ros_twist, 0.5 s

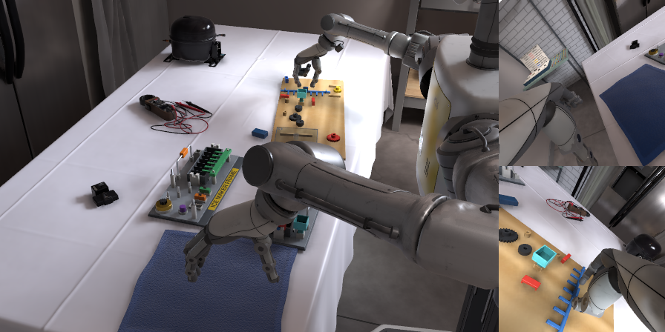R 412 -825 43, 0 1 -100, 100 4 0, 16, tips 15 28 134, 16 73 135, 7 47 80, -11 43 72. L 453 357 257, 0 0 -100, -100 0 0, 104, tips 9 10 133, 25 -112 135, 6 -113 135, -11 -113 131. Base. Camera 327 1006 875, 13 -83 -54, -99 -15 -1

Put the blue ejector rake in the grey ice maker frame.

right_twist: {linear: {x: 0.000, y: 0.000, z: -0.018}, angular: {x: 0.00, y: 0.00, z: 0.00}}
right_gripper: {position: 0.016}
right_thumb: {thumb_x: 0.000, thumb_y: 0.000, thumb_z: 0.000}
right_index: {index_x: 0.000, index_y: 0.000, index_z: 0.000}
right_middle: {middle_x: 0.000, middle_y: 0.000, middle_z: 0.000}
right_ring: {ring_x: 0.000, ring_y: 0.000, ring_z: 0.000}
left_twist: {linear: {x: 0.000, y: 0.000, z: 0.000}, angular: {x: 0.00, y: 0.00, z: 0.00}}
left_gripper: {position: 0.104}
left_thumb: {thumb_x: 0.000, thumb_y: 0.000, thumb_z: 0.000}
left_index: {index_x: 0.000, index_y: 0.000, index_z: 0.000}
left_middle: {middle_x: 0.000, middle_y: 0.000, middle_z: 0.000}
left_ring: {ring_x: 0.000, ring_y: 0.000, ring_z: 0.000}
cmd_vel: {linear: {x: 0.000, y: 0.000}, angular: {z: 0.000}}
